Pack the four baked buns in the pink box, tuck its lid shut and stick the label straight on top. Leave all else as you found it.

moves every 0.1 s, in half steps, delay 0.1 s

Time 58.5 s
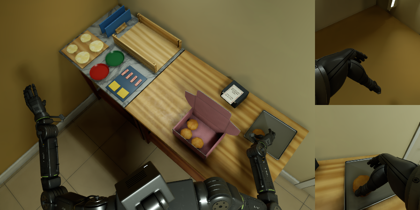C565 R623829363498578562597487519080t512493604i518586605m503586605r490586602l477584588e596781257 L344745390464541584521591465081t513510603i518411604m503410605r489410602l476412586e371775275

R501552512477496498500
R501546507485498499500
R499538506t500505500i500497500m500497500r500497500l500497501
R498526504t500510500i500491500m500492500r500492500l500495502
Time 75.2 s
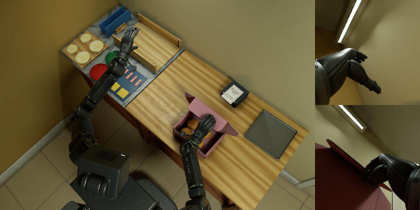C565 R548789371569503573502400502008t514533602i517554605m503554606r489553603l476558592e527798264 L459745467542541581486591461081t513510603i518411604m503410605r489410602l476412586e387775373

Ri500497499
Rl500499500
R499502497t500498500i500498498m500497498r500501500l500501500 L498498495t500498501i500502501m500502500r500502500l500501501
R485498484498500504500t499490502i500504499m500505498r500505499l500506500 L487496476493502497500t500493501i500507501m500508500r500508500l500506503
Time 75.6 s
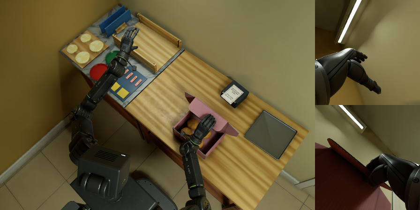C565 R548789371569503573502400502010t514532602i517554605m503555606r490554602l476558592e527798264 L459745467542541581486591461081t513510603i518411604m503410605r489410602l476412586e387775373

R470494465497500505500t499493502i500502499m500502498l501501500 L474494452485504490500t500489501i500512501m500512500r500512500l500509504
R467490444497498514500t499488502i500507500m500506499r499510499l501505500 L461492421475506483500t500488500i500512500m500512500r500512500
R476486431499496524500t499486501i500512500m500511500r500513499l501507500 L457492397468508480500t500488500i500511500m500512500r500511500l500506503
R499488428503494535500t500485501i500515500m500514500r500513500l501510500 L466500388462508477500i500503500m500502500r500506500l500506502
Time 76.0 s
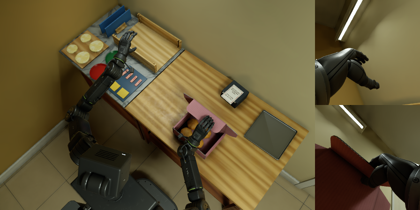C565 R545788367568506573505400503024t513523604i517560605m503560604r490560601l477561592e526800260 L456745461545544577490589455065t513500605i518423605m503422605r490422602l476420589e380774370

R521492434506494543500m500512499r500507501 L484512390460510476500t500498500i500501500m500501500r500501500l501506502
R537498442509494546500i500503500m500504500r500501501l500503500 L507526403459510475500t500496500i500501500m500501500r500502500e466506466
R545500448510494547500i500498501m500498501l499502500 L526540415457510475500t500486499i500507500m500505500
R546500451510494547500i500497501l499502500 L550554429457510475500t500499500i500502500m500503500
